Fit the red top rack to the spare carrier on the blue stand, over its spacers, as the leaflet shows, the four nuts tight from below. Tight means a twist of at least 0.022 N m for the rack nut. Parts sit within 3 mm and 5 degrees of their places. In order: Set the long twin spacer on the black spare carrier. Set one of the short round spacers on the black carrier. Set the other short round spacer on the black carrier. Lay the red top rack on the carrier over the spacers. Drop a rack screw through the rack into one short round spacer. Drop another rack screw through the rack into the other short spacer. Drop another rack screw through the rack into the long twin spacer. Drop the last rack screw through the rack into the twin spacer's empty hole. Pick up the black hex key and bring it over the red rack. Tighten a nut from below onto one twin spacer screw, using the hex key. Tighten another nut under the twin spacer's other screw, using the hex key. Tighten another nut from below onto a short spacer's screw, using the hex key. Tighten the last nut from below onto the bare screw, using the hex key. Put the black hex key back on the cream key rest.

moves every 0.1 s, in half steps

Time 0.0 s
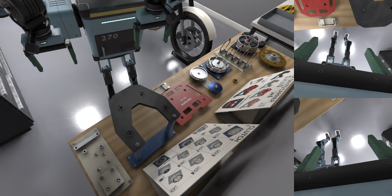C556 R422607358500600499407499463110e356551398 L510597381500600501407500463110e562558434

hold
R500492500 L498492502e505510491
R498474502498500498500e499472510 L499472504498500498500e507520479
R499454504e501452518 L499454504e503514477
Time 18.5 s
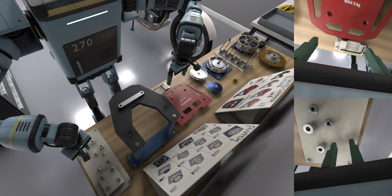C556 R433691301500600500447500415028e360615305 L549665397500600500423500437110e563593470

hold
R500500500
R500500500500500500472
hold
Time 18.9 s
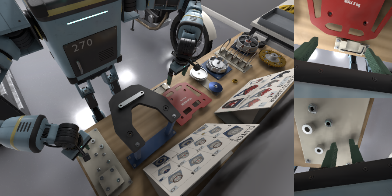C556 R433692301500600500447500415027e360615305 L549665397500600500423500437110e563593470

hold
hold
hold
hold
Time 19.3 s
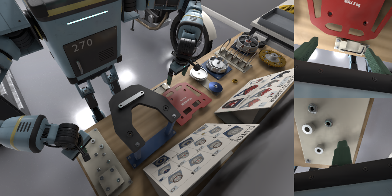C556 R433692301500600500447500415000e360615305 L549665397500600500423500437110e563593470

R503480508500500500522
R508460515500500500528
R516462526
R522474537
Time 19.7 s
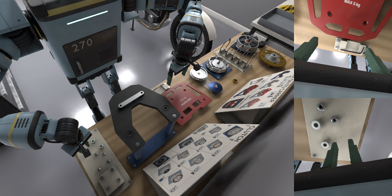C556 R435686304500600500447500415028e361613305 L549665397500600500423500437110e563593470

R527482547
R529488548
R519496532
hold
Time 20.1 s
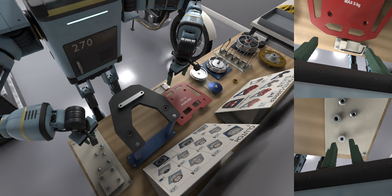C556 R440683313500600500447500415028e366615304 L549666397500600500423500437110e563593470

hold
hold
R500520500
R500540502e504510501
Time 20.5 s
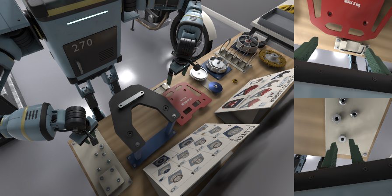C556 R440685313500600500447500415028e366616304 L549665397500600500423500437110e563593470

R500542502500500498500
R502532498
R500518500
hold
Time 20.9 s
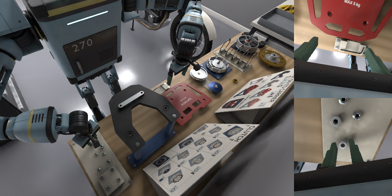C556 R440692313500600500447500415028e367618305 L549665397500600500423500437110e563593470

hold
R500500498500502500472
hold
hold
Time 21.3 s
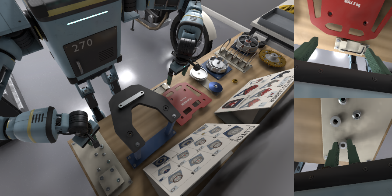C556 R440692313500600500447500415019e367618305 L549665397500600500423500437110e563593470

hold
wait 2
R500460500
R502418500
R510398497
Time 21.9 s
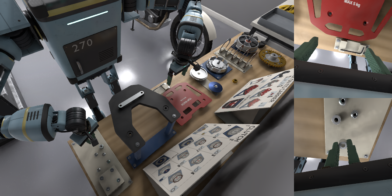C556 R441683313501600500446500416019e366615304 L549665397500600500423500437110e563593470

R516392496500498502500
R521384493e520450483
R525382492
R529382492
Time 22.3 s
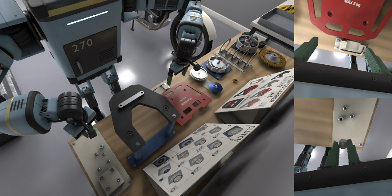C556 R445658312501600500447500415019e369605300 L549666397500600500423500437110e563593470

R531388493
R540402498
R553420506
R571446514
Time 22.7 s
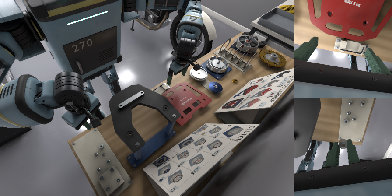C556 R454636312500600500447501415019e380596298 L549665397500600500423500437110e563593470

R586466522e591476503
R597486528
R606496533
R610504535
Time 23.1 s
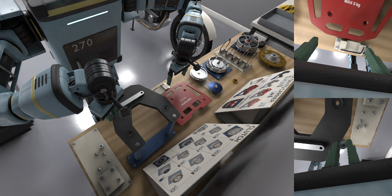C556 R475631318500600501447500415019e403593301 L549665397500600500423500437110e563593470

R610504535
R610506535
R612506536
R612504536e600484562
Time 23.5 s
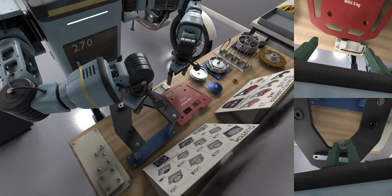C556 R500632325500600501447500415019e426592311 L549665397500600500423500437110e563593470

R610504535
R597504530
R587504526
R569504518
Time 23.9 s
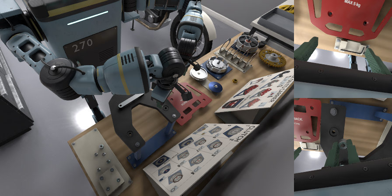C556 R522633332500600501447500415019e446589328 L549665397500600500423500437110e563593470

R538504511
R510502501
hold
hold
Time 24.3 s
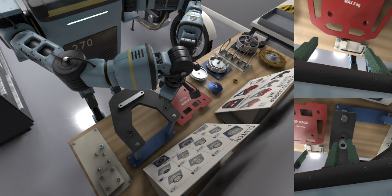C556 R526633334500600500447500415019e450588333 L549665397500600500423500437110e563593470

hold
R500518502
R500532502
R498534502
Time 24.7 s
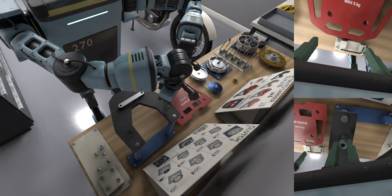C556 R526637334500600500447500415019e450590333 L549666397500600500423500437110e563593470

R498526502
R500522500
R500516500
R500508500
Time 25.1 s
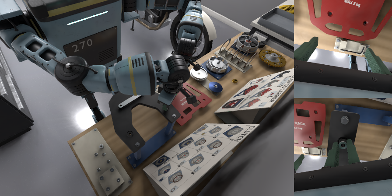C556 R526642334500600500447500415019e449593332 L549665397500600500423500437110e563593470

R500502500500500500510
R500500500500500500509
R500500500
hold
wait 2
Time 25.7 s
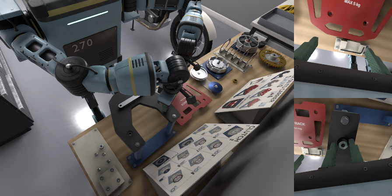C556 R526642334500600500447500415028e449593332 L549665397500600500423500437110e563593470

hold
hold
R495470497
R485444492500496500500e487466482
R452452479500488500500e456474450
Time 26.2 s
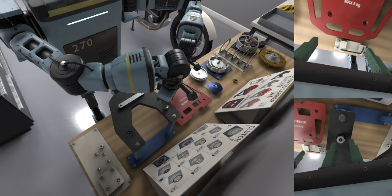C556 R523634333501600500449500414028e448590330 L549665397500600500423500437110e563593470

R420480465500480500500
R398492452500474500500
R385496446500470502500
R379496445500468502500
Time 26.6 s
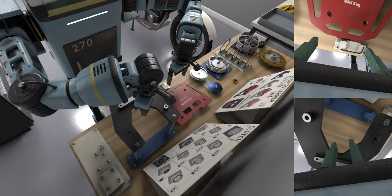C556 R501632322501600499468500405028e429591313 L549666397500600500423500437110e563593470

R379496447502468502500e384504436
R379496447502468502500
R379496445500468502500 L500500500500500500472
R386504450500466500500 L501516496
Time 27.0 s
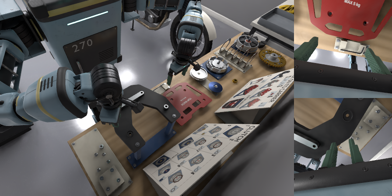C556 R474631311501600500491500400028e403592301 L549666397500600500423500437104e563593470

R397516456500464500500 L503538490500500500460
R414540466500458502500 L504550487500500500460
R436562477500450502500e429522498 L505552489500500500460
R458586490500444502500e450530503 L505548491500502498473
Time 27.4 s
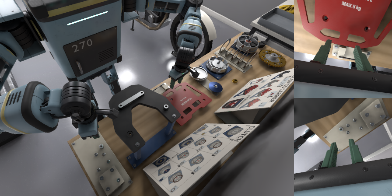C556 R457642304501600500526500403028e382596298 L550677395500600500422500437046e563597466

R474604502500440500500e469540507 L503540492
R483616508500438500500 L501532494
R487618510500438500500 L502528498
R489620510500436500500 L502524500
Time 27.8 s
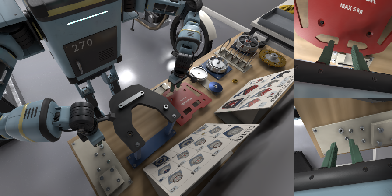C556 R453668306500600500568500426028e377606300 L550684393500600500422500437041e563600464

R489620510500436500500 L500522500
R493584507500454498500 L500514500
R496532503 L500506500
hold
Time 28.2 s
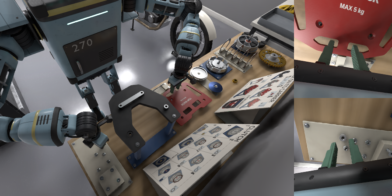C556 R452682307500600500585500447028e377613302 L550686393500600500422500437041e563601463

hold
R500518500
R500534500
R500536500e508510501
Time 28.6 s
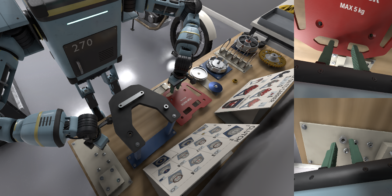C556 R452687307500600500585500447028e377615302 L550686394500600500422500437041e563602463

R502530500
R502526500
R500522500
R498512500
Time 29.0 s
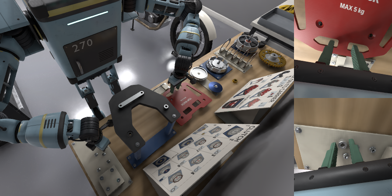C556 R452692307500600500585500447028e378617303 L550686393500600500422500437041e563602463

hold
hold
R500500500500500500472
hold
hold
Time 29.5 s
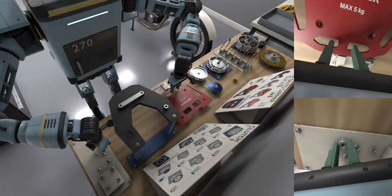C556 R452692307500600500585500447019e378617303 L550686394500600500422500437041e563602463

hold
hold
hold
R500458500 L500502500
R502416498500506500500 L500504500
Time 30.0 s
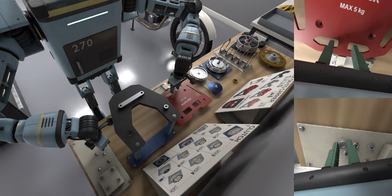C556 R452686307501600500584499446019e377616302 L550686393500600500422500437041e563602463

R505390495500526500500 L500504500498500502500
R507384495500546502500 L500506500
R511378490500560502500e508448489 L502510500500500500500
R512376488500568502500 L500516500
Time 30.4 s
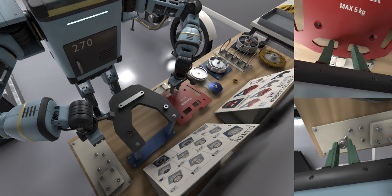C556 R454659305501600499558499419019e377606300 L550688393500600500422499437041e563602463

R517378490500570502500 L500518500
R523386493500570502500 L500518500
R540402494500570500500 L500510500
R558428496500570500500
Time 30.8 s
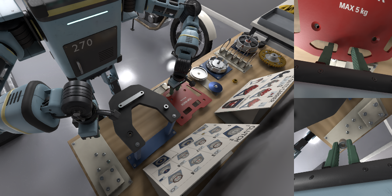C556 R461636304500600500509500400019e384596298 L550691393500600500422500437041e563604462

R581458501500570500500e584474506
R600482504500570500500e599480514
R612500506500570500500e608490523
R610508506500564500500
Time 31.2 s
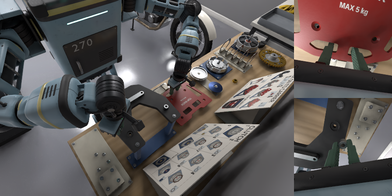C556 R483633305499600501456500410019e405592301 L550691394500600500422500437041e563604462

R569508504498538498500
R522502501498512498500
hold
hold
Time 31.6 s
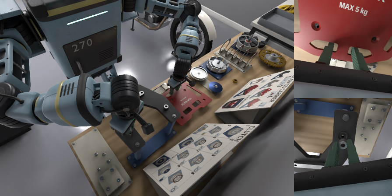C556 R488633305500600500447500415019e414592304 L550691393500600500422500437041e563604462

hold
hold
R502502500
L500500500
hold
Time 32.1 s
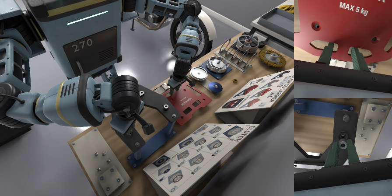C556 R489633305500600500447500415019e414592304 L550691393500600500422500437041e563604462

hold
R500524502
R500544502
R500542500 L500502500
